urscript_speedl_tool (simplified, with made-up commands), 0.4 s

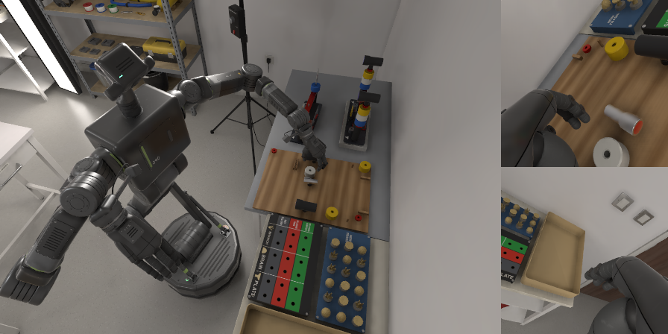R -254 677 275, 0 100 0, 84 0 -54, 96, tips 15 -12 123, 21 106 124, 4 106 125, -13 107 122, -28 104 102. L 223 1035 812, 0 100 0, -74 0 67, 63, tips 15 -8 125, 23 -86 125, 6 -86 125, -10 -40 66, -21 -39 59. Base. Camera 1126, -4 79 61, 100 5 0

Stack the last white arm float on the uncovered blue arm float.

right: speedl(in_tool([0.000, 0.000, 0.000, 0.00, 0.00, 0.00]), a=5)
right: rq_move(0)
right: set_thumb([0.000, 0.000, 0.000])
right: set_index([0.000, 0.000, 0.000])
right: set_middle([0.000, 0.000, 0.000])
right: set_ring([0.000, 0.000, 0.000])
right: set_little([0.000, 0.000, 0.000])
left: speedl(in_tool([0.000, 0.002, 0.022, 0.00, 0.00, 0.00]), a=5)
left: rq_move(87)
left: set_thumb([0.000, 0.000, 0.000])
left: set_index([0.000, 0.000, 0.000])
left: set_middle([0.000, 0.000, 0.000])
left: set_ring([0.000, 0.000, 0.000])
left: set_little([0.000, 0.000, 0.000])
set_base([0.000, 0.000, 0.000])
